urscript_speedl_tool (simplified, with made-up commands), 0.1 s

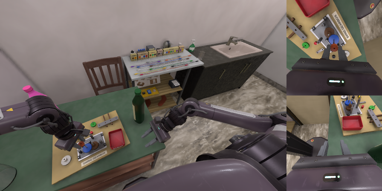R 13 577 216, -71 64 -30, -39 0 92, 40. L -309 558 196, 0 100 0, -20 0 -98, 25. Base. Camera 668, 0 73 68, 100 0 0

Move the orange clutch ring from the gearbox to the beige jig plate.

right: speedl(in_tool([0.000, 0.000, 0.000, 0.00, 0.00, 0.00]), a=5)
right: rq_move(162)
left: speedl(in_tool([-0.179, 0.013, 0.031, 0.00, 0.00, -1.36]), a=5)
left: rq_move(220)
set_base([0.000, 0.000, 0.00])
